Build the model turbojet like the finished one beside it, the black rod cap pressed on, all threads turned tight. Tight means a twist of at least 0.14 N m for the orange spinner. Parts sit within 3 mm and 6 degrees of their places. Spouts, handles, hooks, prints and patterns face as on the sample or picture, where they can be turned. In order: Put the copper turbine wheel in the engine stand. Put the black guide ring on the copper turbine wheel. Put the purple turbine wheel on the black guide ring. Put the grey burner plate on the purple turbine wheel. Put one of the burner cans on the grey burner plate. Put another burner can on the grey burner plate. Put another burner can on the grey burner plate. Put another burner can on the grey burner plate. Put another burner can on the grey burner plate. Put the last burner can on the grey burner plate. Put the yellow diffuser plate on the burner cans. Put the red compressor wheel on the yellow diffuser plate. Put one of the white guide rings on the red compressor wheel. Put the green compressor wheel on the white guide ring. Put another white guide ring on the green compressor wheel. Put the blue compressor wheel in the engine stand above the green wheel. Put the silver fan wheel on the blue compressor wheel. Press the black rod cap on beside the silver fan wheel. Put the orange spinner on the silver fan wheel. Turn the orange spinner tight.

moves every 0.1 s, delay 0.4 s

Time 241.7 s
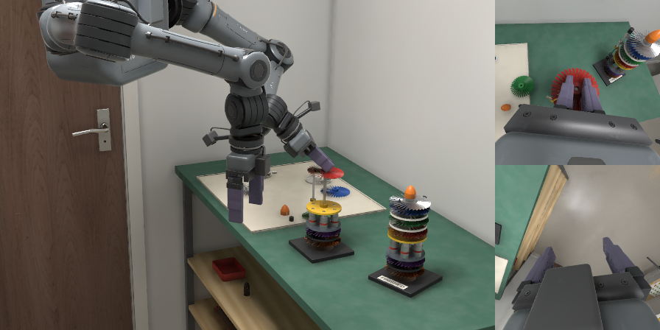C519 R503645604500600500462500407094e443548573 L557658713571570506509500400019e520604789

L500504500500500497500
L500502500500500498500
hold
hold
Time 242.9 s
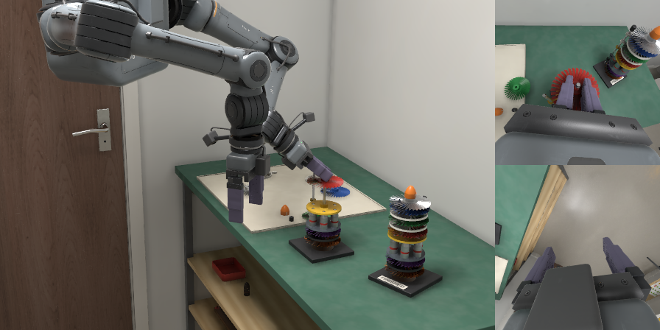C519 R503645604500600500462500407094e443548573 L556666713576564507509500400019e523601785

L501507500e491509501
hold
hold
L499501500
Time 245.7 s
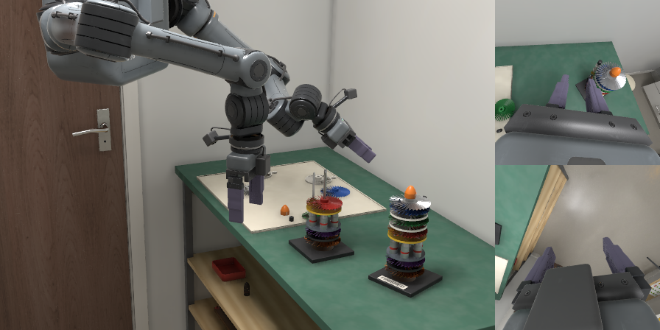C519 R503645604500600500462500407094e443548573 L580645697576564507508501400034e517613773

B509499521
B513498531
B517498540
B521498549
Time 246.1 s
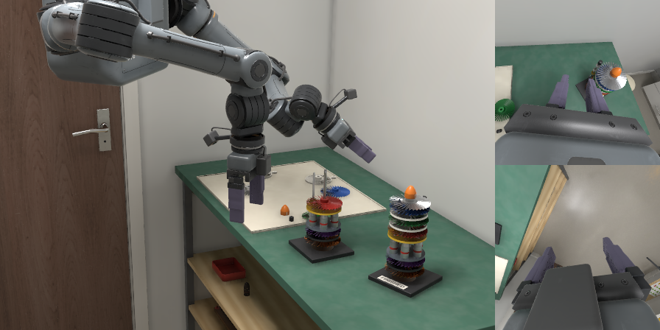C519 R504645605500600500463500407094e444548573 L580645698576564507509500400034e517613773

B524497556
B526497563
B529497568
B531497573
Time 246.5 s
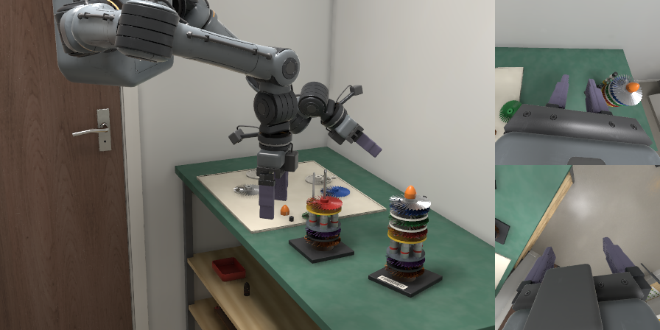C519 R520645611500600500473500404094e461548573 L586645712575564515519500402034e516613779

B532497576
L500500500 B533497578
B533497578
B533497578
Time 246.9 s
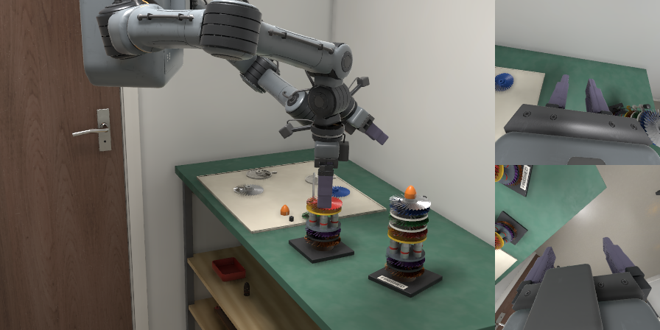C519 R549645627500600500493500400094e496548578 L594645739571564530538500408034e511613791

B532497576
B531497573
B529497568
B526498563
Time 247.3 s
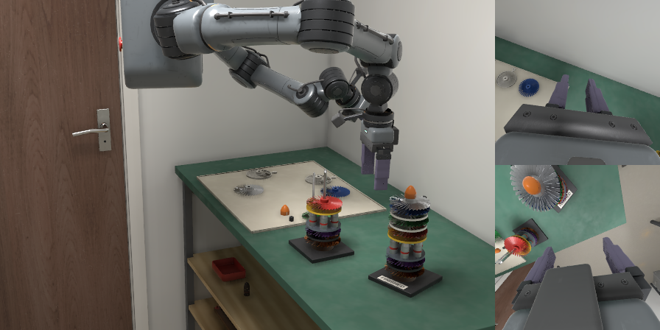C519 R578645654500600500517500401094e539548593 L595645774562564546559500420034e503613804

B523498556
B520498548
B517497540
B513498532
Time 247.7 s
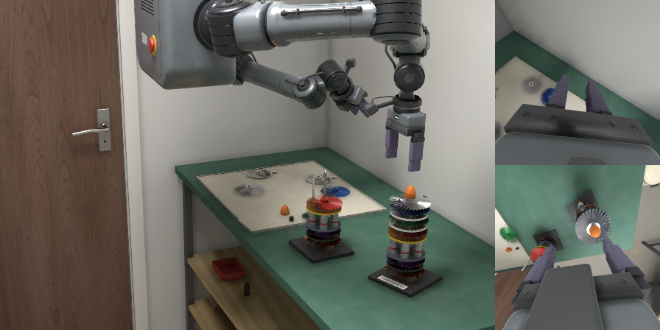C519 R599645684500600500538500407094e575548617 L589645805550564558576500435034e492613814

B509499522
B505499512
hold
hold
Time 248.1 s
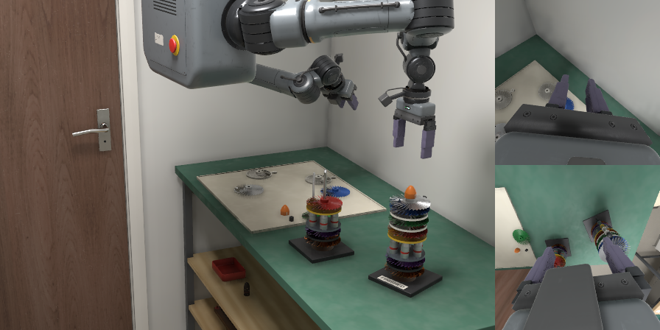C519 R608645706500600500551500414094e595548638 L581645823541564565584500446034e483613820

hold
hold
hold
L495504503500497500500
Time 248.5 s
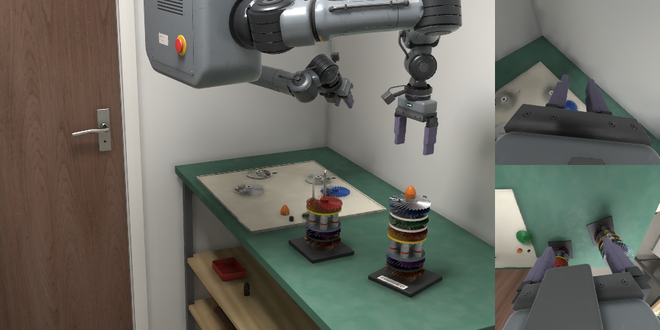C519 R610645711500600500553500415094e601548644 L579645827539564566586500449034e481613821

L489510506500494500500
L480517511500489500500
L473524515500485500500
L469526518500483500500
L467528517500482500500
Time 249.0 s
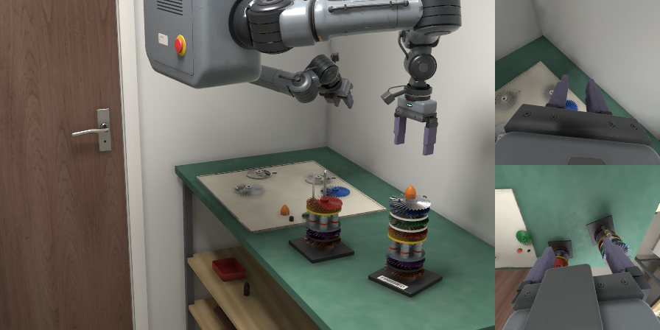C519 R610645711500600500553500415094e601548644 L578646828538564567587500450034e481612821

L466529517500482500500
L467528517500482500500
L466528517500482501500
L467528516499482500500
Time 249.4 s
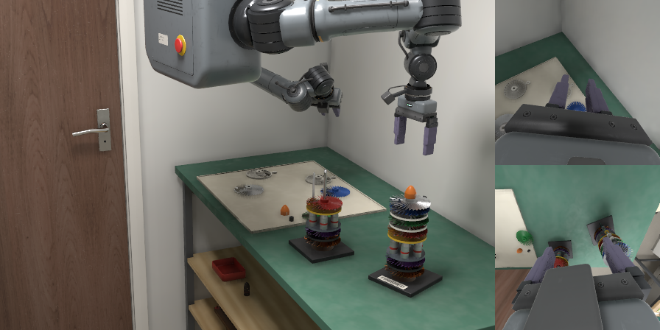C519 R610645711500600500553500415094e601548644 L568655834524564573595500469034e481607826

L467528516499482500500e487515493
L467528516500482500500
L467528516500482500500
L468528515500482500500
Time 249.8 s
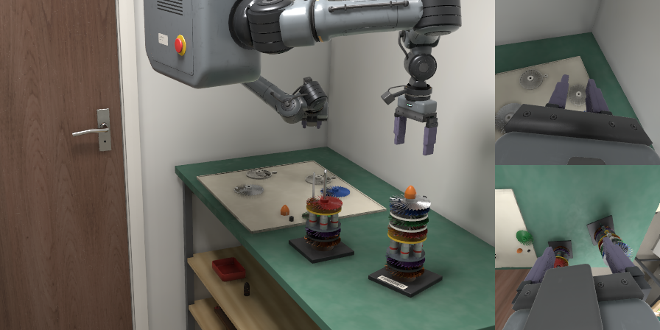C519 R610645711500600500553500415094e601548644 L552668841503564577600500496034e479608826

L467528515500482500500
L467528515500482500500
L468528515500482500500
L469528515500482500500
